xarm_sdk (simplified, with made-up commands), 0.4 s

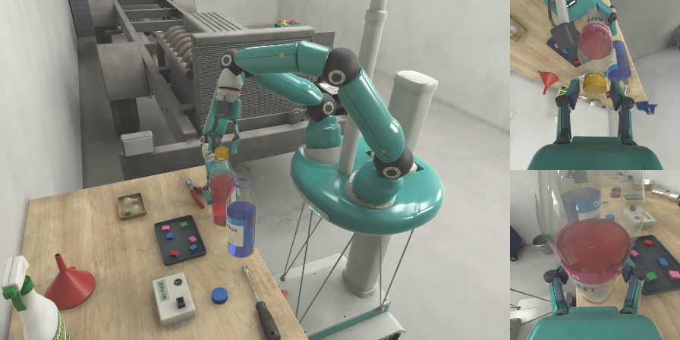R 528 35 89, 13 94 -32, 99 -14 0, 75. L 523 21 257, 27 38 -89, -81 58 0, 52. Camera 787 841 759, -34 -76 -56, -92 39 3
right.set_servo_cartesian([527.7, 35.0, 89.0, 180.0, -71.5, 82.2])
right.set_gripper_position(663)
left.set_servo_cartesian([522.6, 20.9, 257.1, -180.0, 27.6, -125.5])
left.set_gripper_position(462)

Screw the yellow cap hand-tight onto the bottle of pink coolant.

right.set_servo_cartesian([527.6, 35.3, 88.8, 179.6, -71.6, 82.6])
right.set_gripper_position(593)
left.set_servo_cartesian([523.7, 21.1, 257.2, -180.0, 26.2, -116.4])
